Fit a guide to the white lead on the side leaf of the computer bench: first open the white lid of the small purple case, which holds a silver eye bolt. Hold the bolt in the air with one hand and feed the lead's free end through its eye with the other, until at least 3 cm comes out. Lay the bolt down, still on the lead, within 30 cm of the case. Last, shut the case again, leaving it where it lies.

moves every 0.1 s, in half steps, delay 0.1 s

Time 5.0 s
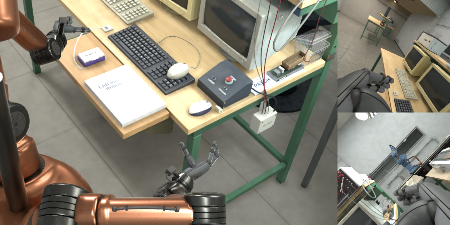C545 R538786501493483598600498507081t513490603i518589604m503590605r489590602e534739411 L439749590573521565568485428081t513510603i518411604m503411605r489410602e388678511

hold
Lm500501500
Li498500500m500516499r500509501
Li496500500m500537488r500536496
Li496500500m501547468r502554473
Li497500500m502535463r502544457
Lr502521462
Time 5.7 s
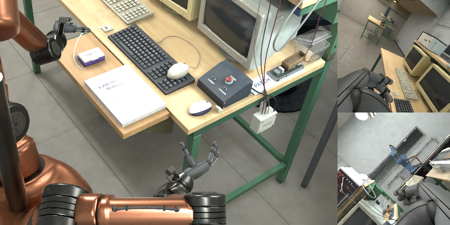C545 R538786501493483598600498507081t513490603i518589604m503590605r489590602e534739411 L439749590573521565568485428065t513510603i514411604m504455584r490457588e388678511

hold
Lm500501494
Lt500499500i500501500m500500496r500499496
L500506517500502510500t500492501i499509500m500500497
L503516548501506524500t500488496i500514493
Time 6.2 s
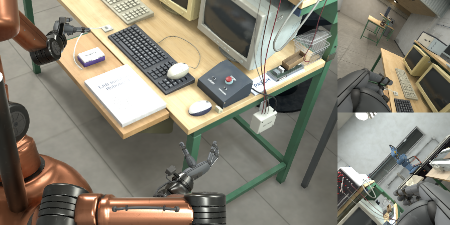C545 R538786501493483598600498507081t513490603i518589604m503590605r489590602e534739411 L439749591573522565568485428059t513510603i513413604m505463563r491467557e388678511

L503524568501508532500t500486490i500513490r500500499
L502526570500508534500t500492492i500504494
L504524569499508536500t500496494i500502496
R499498498 L503524568499508536500t500498500i500503499
L503524568500508534500t500493500i501508498m500500498r500500498
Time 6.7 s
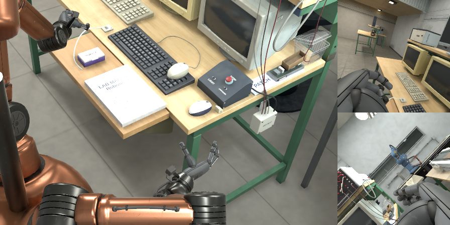C545 R538786501493483598600498507081t513490603i518589604m503590605r489590602e534739411 L440756609568543559564506423036t513494595i513427596m505463563r491466556e394682522

L504524569500508534500t500498499i500501500m500500499r500500499
L504524569500508534500t500495499i500504500m500500498r500500498
L504524569500508534500t500492498i500506499m500500497r500500497
L504524569500508534500i501507499
L505524568500508534500t500505498i500494499m500500502r500500502
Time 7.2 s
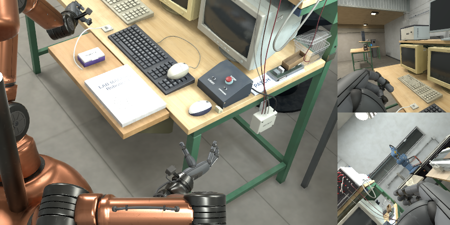C545 R538786501493483598600498507081t513490603i518589604m503590605r489590602e534739411 L441764628554564555552526418024t513486594i513436595m505463560r491466553e401689533

L505524568500508534500t500509499i499491500
L505524568500508534500
L505526568500508534500
L505526568500508534500
L505526568500508534500
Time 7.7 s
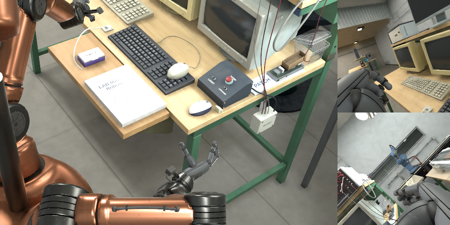C545 R538786501493483598600498507081t513490603i518589604m503590605r489590602e534739411 L443772647535578551533541415035t513493593i512428594m505463562r491466555e412699544

L505526568500508534500
L507526567500508534500
L505526568500508534500
L507518550502506526500
hold
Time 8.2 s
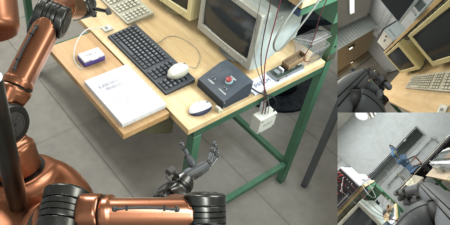C545 R538786501493483598600498507081t513490603i518589604m503590605r489590602e534739411 L444780665512586550512548413035t513493593i512428594m505463562r491466555e427717552

L500498503
hold
hold
R500502500 L500504500
R500510500e500510500 L499510498e500510500
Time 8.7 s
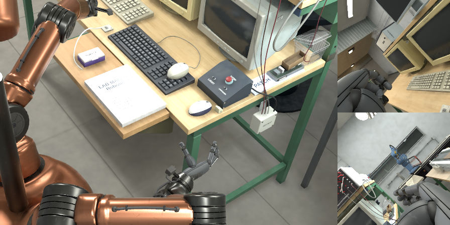C545 R538786501493483598600498507081t513490603i518589604m503590605r489590602e534739411 L444780667510586550510549414035t513493593i512428594m505463562r491466555e430721553

R500520500e500522500 L499520498e500522500
R499530498e500532500 L499530498e500532500
R500538500e500540500 L500538500e498538501
R500548500e501548502 L500548500e498544501
R500550500e501548502 L500548500e500546503
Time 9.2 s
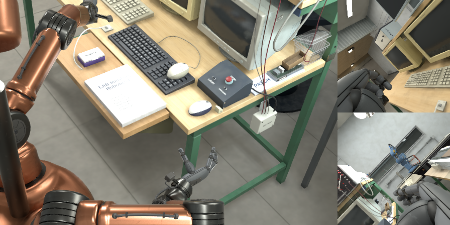C545 R538794501493483598600498507081t513490603i518589604m503590605r489590602e534746411 L444789667510586550511549414035t513493593i512428594m505463562r491466555e430727553

R499546498e501546502 L499546498e498544501
R499542498e500542500 L499542498e500542500
R500540500e500540500 L498540501e500542500
R500540500e500540500 L500540500e500542500
R500542500e500542500 L500542500e500542500
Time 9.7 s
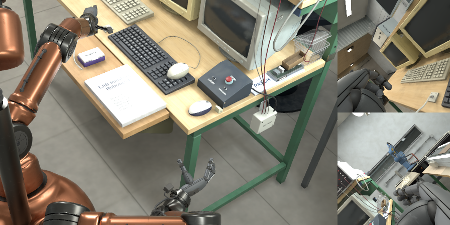C545 R539807501493483598600498507081t513490603i518589604m503590605r489590602e535759411 L444801667510586550511549414035t513493593i512428594m505463562r491466555e429740554

R499538498e500540500 L500540500e500540500
R499536498e500536500 L499536498e500536500
R500534500e500536500 L499534498e499536498
R500538500e500540500 L500538500e500540500
R500540500e500542500 L500540500e500540500
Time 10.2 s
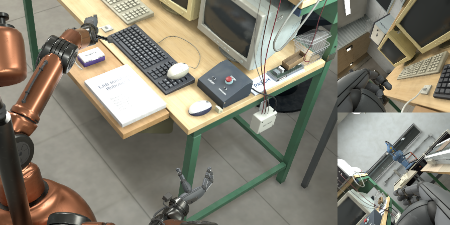C545 R538818501493483598600498507081t513490603i518589604m503590605r489590602e535770411 L444812667510586550511549414035t513493593i512428594m505463562r491466555e429750554

R500538500e500538500 L500538500e500538500
R499536498e500538500 L499536498e500538500
R499538498e500540500 L499538498e500540500
R500540500e500542500 L500540500e500542500
R500540500e500542500 L500540500e500542500
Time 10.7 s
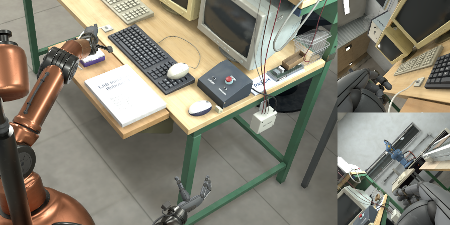C545 R538829501493483598600498507081t513490603i518589604m503590605r489590602e535781411 L444823666510586550511549414035t513493593i512428594m505463562r491466555e429761554

R500540500e500542500 L500540500e500542500
R500538500e500540500 L499538498e500540500
R500532500e499532498 L500532500e500536497
R499522498e499524498 L500522500e502528496
R499512498 L500510500e502516499
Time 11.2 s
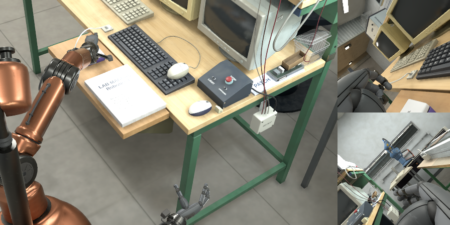C545 R539839501493483598600498507081t513490603i518589604m503590605r489590602e535791411 L444833667510586550511549414035t513493593i512428594m505463562r491466555e429772553

hold
hold
hold
hold
hold
R492492509499486496500t500511501i500488501m500488500r500488500 L497518500
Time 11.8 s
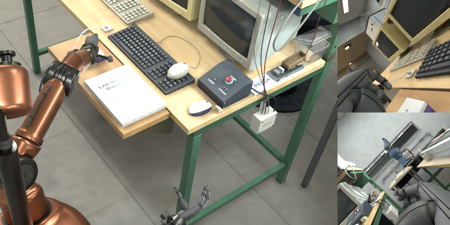C545 R538840501493483598600498507081t513490603i518589604m503590605r489590602e534793410 L444834667510586550511549414035t513493593i512428594m505463562r491466555e430774553

R481486519497470490500 L496536501
R479486523496466488500t500513501i500488500m500488500r500489500 L495542504
R479486523495466489500t500511500i500490500m500488500r500489500 L495538504501500502500
R480484520495466489500t500512500i500488500m500488500r500488500 L493526508
R480484520493468488500t500511500i500488500m500488500r500488500 L493508510
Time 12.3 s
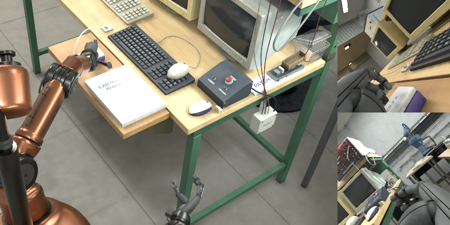C545 R533836506465488593594490534054t513506605i518572605m503572605r490573602e533787412 L443843667510586551510550414035t513493593i512428594m505463562r491466555e428779556

R481486519490470483500t500511500i500489500m500488500r500488500 L493494508
R483486517487474479500t500510500i500495500m500495500r500495500 L495484504
R483484517485476479500t500503500i500495500m500495500r500494500 L497480502503500500500
R481482519485474479500t500504500m500497500 L497478502504500499500
R480484520485474479500t500503499i500496499m500497499 L495478504506500498500
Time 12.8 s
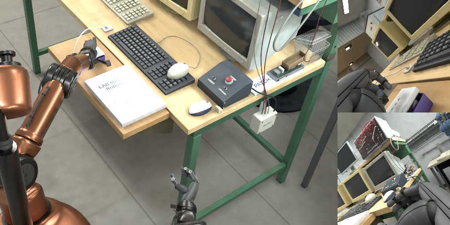C545 R527833511441506581579481559028t513519605i518559606m503560605r490560602e530778415 L442840669510585552510551415035t513494593i512428594m505463562r491466555e428780556

R481486519485476479500t501513497i500492498m500496499 L494478505506500498500
R481484519485478476500t500501500i500501500m500499500 L492476509504500499500
R481482519485480473500i500502501 L492474509504500499500
R477484519483482473500i500504501 L491474512506500498500
R477484519483484473500m500501500 L489476513507500500500
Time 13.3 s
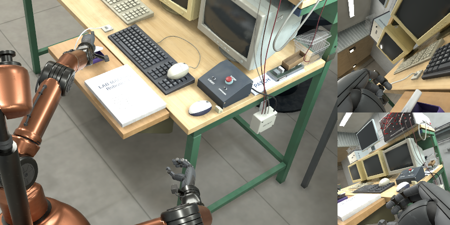C545 R522830516429531564559476577022t513523604i518557605m503557605r490558602e525767420 L440834671511582556511555417035t513494593i512428594m505463562r491466555e425778556

R478482521484484472500 L487478512507500500500
R478484521484484472500 L488480514506500498500
R475484521484484472500 L486484515506500498500
R475484521484486472500 L486488515506500498500
R475484521486488468500 L486490515506500498500
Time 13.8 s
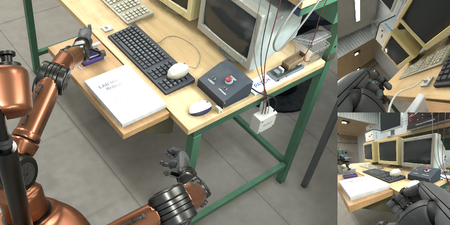C545 R515826521433559546540476589024t512521605i518558605m503558605r490558602e518757426 L437828676512579561512560421035t513494593i512428594m505463562r491466555e422778557

R474486522488490467500 L486490515504500499500
R473486520488490467500 L487494517506500501500
R473486520488490467500 L487498517507500500500
R471488521491490467500 L486498518506500498500
R469488522491492467500 L486498518506500498500
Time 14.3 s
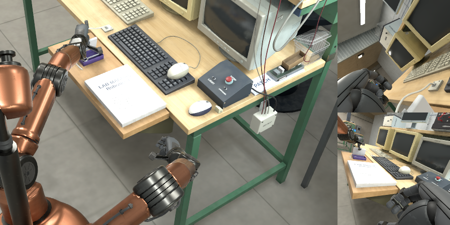C545 R509824527451582531523478595024t512521605i518558605m503558605r490558602e508748431 L433827680512575565512564424035t513494593i512428594m505463562r491466555e419782560

R468488524495492466500 L485502516506500498500
R466488525498492464500 L488502514504500499500t500495498i501505497
R465490523501494464500 L504494495t500494497
R463490524502494466500 L519484476497504502500
R462494526505492466500 L528484470486510508500t500497499i500504500
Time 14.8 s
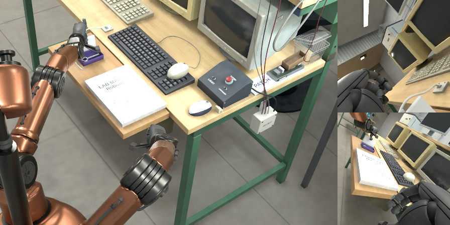C545 R501822533479594526508475597024t512521605i518558605m503558605r490558602e501743434 L432826682513573567512566426029t513489591i513432592m505463562r491466555e417786561

R457498529511490467500 L529494471477514512500t500497500i500502500
R460496530515490469500 L530498473471516514500t501491499i501509498m500500498r500500499
R461490531519492471500 L533496474469516515500t500497500i500503499m501500500r501500500
R456490535525490477500 L531496472471516514500t501492498i502510497m500500498r500500498
R456494535528488484500 L525500474472516513500t500502500i499497501m500500501r500500501
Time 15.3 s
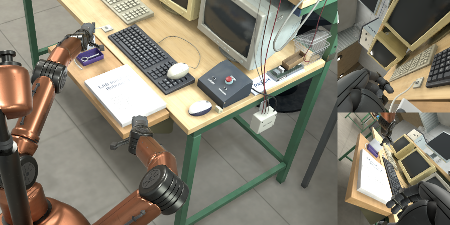C545 R490820542504593537491464593024t512521605i518558605m503558605r490558602e512753435 L440825674511588546494547412019t513482590i514439590m506463561r492466555e419777558

R458496534531486488500 L518498484483510507500
R458498534531486492500
R461500531533486501500 L500500500498500501500t500502501
R466500528532484506500
R470500527532482509500e535622517
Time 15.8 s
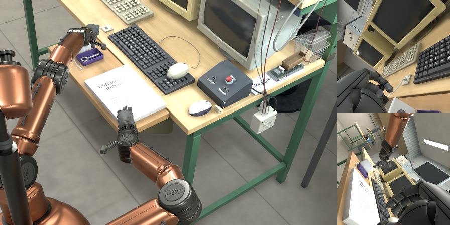C545 R479819552503578562476440577024t512521605i518558605m503558605r490558602e524775442 L443825671508593536487537408022t513484590i513436591m505463562r492466556e420777557

R472500526530484510500e523620518 L499498498
R481500514519492506500e509578513
Re502532506
hold
hold
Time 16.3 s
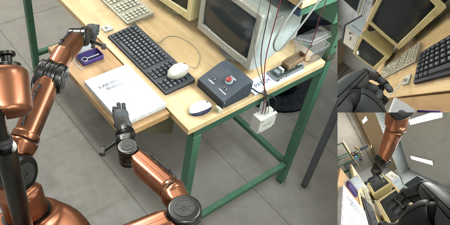C545 R474819557494566575474427563024t512521605i518558605m503558605r490558602e529797446 L443825671509593536487537408022t513484591i513436591m505463562r492466556e420776557

R500502500 L496520491493494500500t501495500i501505500
L490540483487488502500
L489546481484484505500i501505500
L486544481484484505500i500504500
L487544479482484503500t500499500
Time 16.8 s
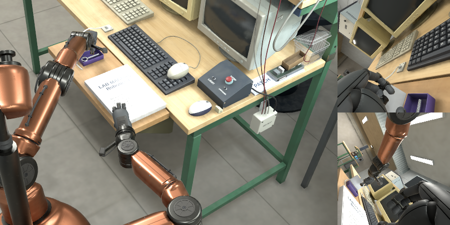C545 R474819557494566575474427563024t512521605i518558605m503558605r490558602e529798446 L440833667503596528495528404015t514480591i514442591m505463562r492466556e424778556

L489544481482486503500t500498500
L491542487490490503500t500500499i501502499
L494538492494494502500t500495498i501507498m500500498r500500498
L498534497t500499500i500502500m500500501r500500499
L500530497i499498501m500500501r500500501
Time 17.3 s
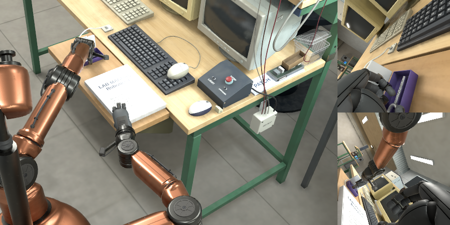C545 R474819557494566575474427563024t512521605i518558605m503558605r490558602e529798446 L438845663499598517504517402009t514476590i515447590m505463561r492466555e429783557

L505520494r500500501
L509510488t500501500
L511504485i500499500
L511500482
L513500483
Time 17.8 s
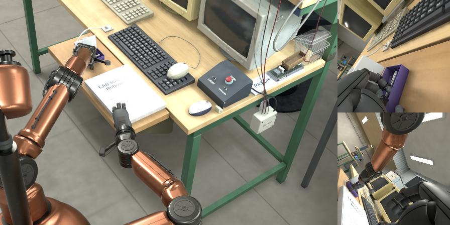C545 R474819557494566575474427563024t512521605i518558605m503558605r490558602e529798446 L440849661499598517504517402011t514477590i514444592m505463563r492466556e431783556

L511500485
L507500490
hold
hold
hold
L496488505501504502500
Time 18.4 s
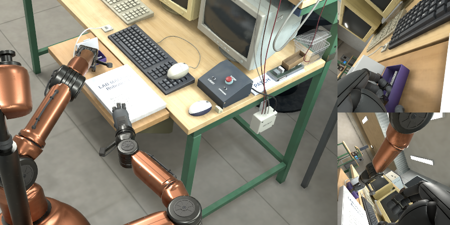C545 R474819557494566575474427563024t512521605i518558605m503558605r490558602e529798446 L442849658499598517503517402011t514477590i514444591m505463562r492466556e433780554

L494476509504510505500t500495500i500505500
L495470511507518510500
L500474510511528515500i500505500
L502482509512532516500i500505500
L500492510512532516500i500505500
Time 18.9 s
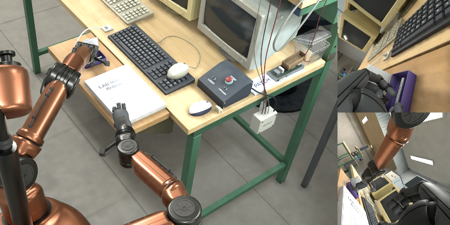C545 R474819557494566575474427563024t512521605i518558605m503558605r490558602e529798445 L441844660495597523489522403005t514473590i515448592m505463563r492466556e429777555

L499498513512532516500t500499500i501505500
L498498514512532516500t500504500i501505500
L499498513512532516500t500504500i501505499
L499496513512532516500t500498499i500502498
L499496513512532516500t501490496i501506495m500500498r500500498
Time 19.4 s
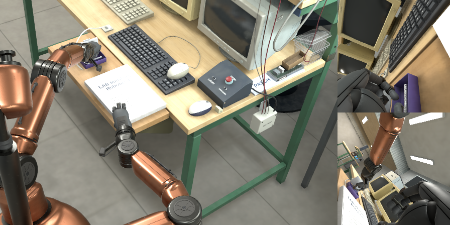C545 R474819557494566575474427563024t512521605i518558605m503558605r490558602e529798445 L441843664489593536456528415003t514474590i516455592m505463563r492466556e417777558

L497498512511532515500t500496500i500502500m500500499r500499500
L497500512511532515500t500497501i500501502m500500501r500500501
L499498513512532516500t500498502m500500501r500500501
L499498513512532516500t500496501
L499498513512532516500t500495500
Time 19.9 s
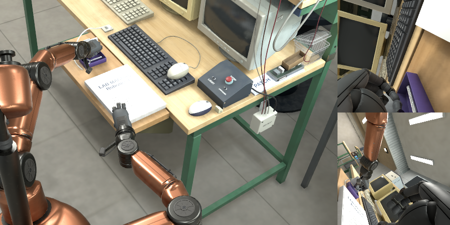C545 R473819557494566575474427563024t512521605i518558605m503558605r490558602e529798445 L441842668488586550429527435000t514469590i516458592m505464562r492466556e404784562

L498498514512532516500t500498499i500502499
L499498513512532516500t501498498i501503498m500500498r500500498
L499498513511532515500m500500497
L498498511511530515500r500500497
L498500507507518510500m500500497
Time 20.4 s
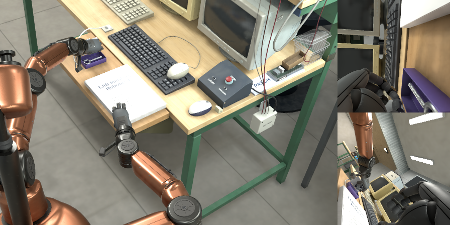C545 R474819557494566575474427563024t512521605i518558605m503558605r490558602e529798446 L441841672493578562409521463000t515467590i517458591m505463561r492466554e398797564

Li500502499r500500498
Lr500499498
hold
L500500500
hold
L500506500502500499500
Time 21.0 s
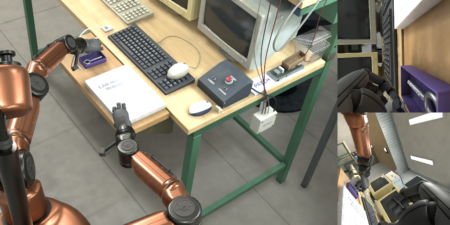C545 R474819557494566575474427563024t512521605i518558605m503558605r490558602e529798446 L440842673494576565406518471000t515467590i517458591m505463558r492465551e400801565

L503520500
L501528502503500500500t500498499
L501524502
L500516497
L505510494
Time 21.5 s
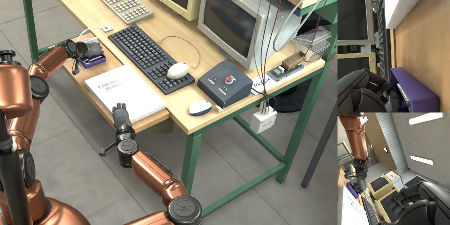C545 R474819557494566575474427563024t512521605i518558605m503558605r490558602e529798445 L441847674495575566406518471000t515467590i517458591m505463558r492465551e400804565

L507504492
L509500488
L507492490t500499499i500500499
L501482494t500504500i500495500m500500502r500501502
L498480497495492496500t500509502i499488501m500500504r500501504
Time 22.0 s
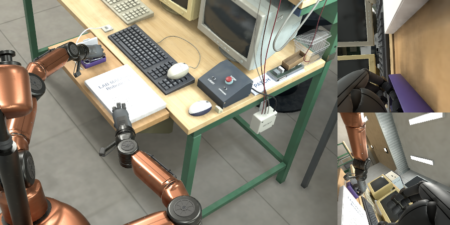C545 R474819557494566575474427563024t512521605i518558605m503558605r490558602e529798446 L443847672495575566406518471000t514467590i517457591m505463558r492465551e397801565

L498488497488482491500t500509501i499488501m500500504r500501504
L500494497485474489500i498492500r500500503
L499496496482472489500
L498496494482472489500
L496498495483472487500
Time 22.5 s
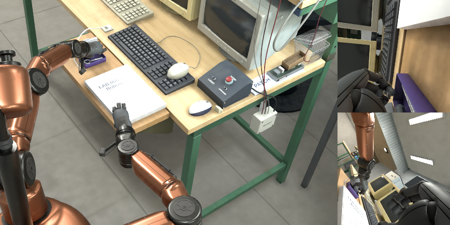C545 R474819557494566575474427563024t512521605i518558605m503558605r490558602e529798445 L442845670489584554415521451009t514476591i515445592m505463562r492466555e400794564

L496496495483472487500
L496498495482472489500
L496496495482472489500
L498498494482472489500
L496498495482472489500
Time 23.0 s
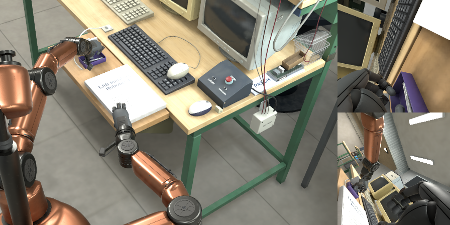C545 R474819557494566575474427563024t512521605i518558605m503558605r490558602e529798446 L441845668487593536434519427010t514476591i515445591m505463562r492466556e408790563

L495500494483472490500
L495500494483472490500
L496500495483472487500
L498500497486478491500
hold
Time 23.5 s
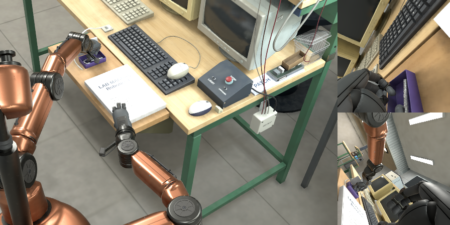C545 R474819557494566575474427563024t512521605i518558605m503558605r490558602e529798445 L440845667490598517457511410010t514476591i515445591m505463562r492466556e414793563

L499498498
hold
hold
L497508500502502499500
L497516500500504497500
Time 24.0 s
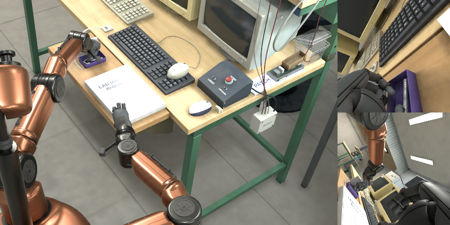C545 R474819557494566575474427563024t512521605i518558605m503558605r490558602e529798445 L440845666490598515459510409010t514476591i515445591m505463562r492466556e415796563

L497516500
L497514500
L499512498
L499516498
hold
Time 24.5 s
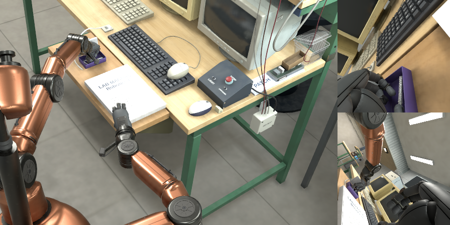C545 R474819557494566575474427563024t512521605i518558605m503558605r490558602e529798445 L439848666492598515458510410009t514476590i515445591m505463562r492466556e414796564

hold
L500504500
L500496497t501502502
L504494492
L508496487
hold
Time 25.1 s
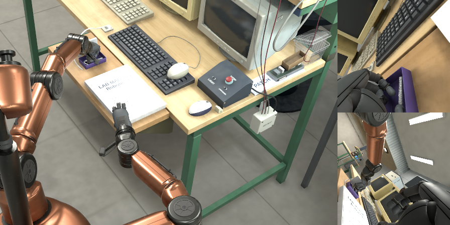C545 R474819557494566575474427563024t512521605i518558605m503558605r490558602e529798446 L440848665492599515458510410010t514477591i515445591m505463562r492466556e413793563

L503498498
Lt500499499
hold
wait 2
L501502504498500501500
L502504506
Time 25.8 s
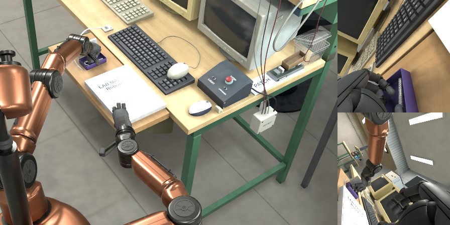C545 R474819557494566575474427563024t512521605i518558605m503558605r490558602e529798445 L440847664492599515458510410009t514476590i515445591m505463562r492466556e413790563

L502506506
L500506503
hold
Lt500501501
Lt500498501i500503500
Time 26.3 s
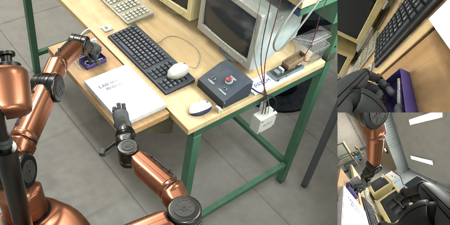C545 R474819557494566575474427563024t512521605i518558605m503558605r490558602e529798445 L441848665491599514458509410009t514475589i515445591m505463562r492466556e415795563

Lt501496499i501505498r500500499
Lt501489496i502511495m500500498r500500497
Lt502483492i503516491m500500497
Lt501489496i502510495
L498502501t499507504i498493505m500500502r500500502
L498500501t499513505i498488505
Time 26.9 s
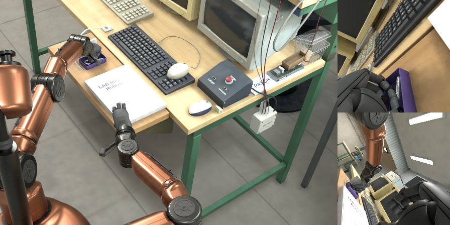C545 R474819557494566575474427563024t512521605i518558605m503558605r490558602e529798446 L441849665491599514458509410000t515465587i517456587m505463559r492466553e415796563

Li498488504
Lt500507501i498490503r500500501
Li498493502
Li498494502
Lt500501500
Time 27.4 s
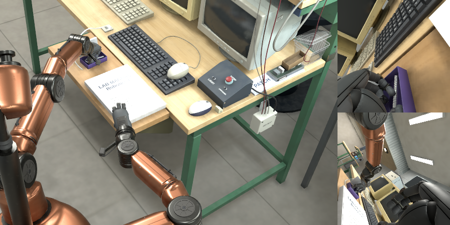C545 R474819557494566575474427563024t512521605i518558605m503558605r490558602e529798446 L440849666491599514458509410010t514477590i515445591m505463562r492466555e414796563

L500506500i499496502
L500508500
L499510498498498501500
L499512498t501501500
hold
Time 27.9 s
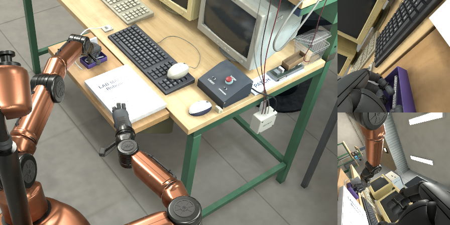C545 R474819557494566575474427563024t512521605i518558605m503558605r490558602e529798445 L440849666491599515458510410011t514477590i514443591m505463562r492466555e415796563

Li499498503
hold
L499510498
L497504500i499498503
L498498501t501505501i499495503
L501496504504500505500i499495502
L504498509509500508500i499495501
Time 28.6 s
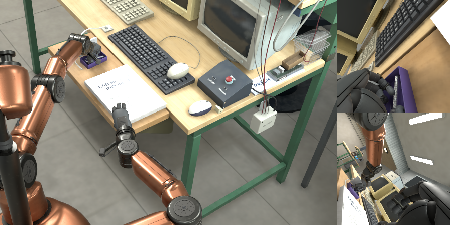C545 R474819557494566575474427563024t512521605i518558605m503558605r490558602e529798446 L440848666490598515458509410014t514479591i514442593m505463562r492466555e415797564

L507500512513500511500t500503500
L507500512512498509500t499500500i500498500
L503498508506498505500t500499499i500499499
L500500503504500502500t500498500i500500499
Li500502499
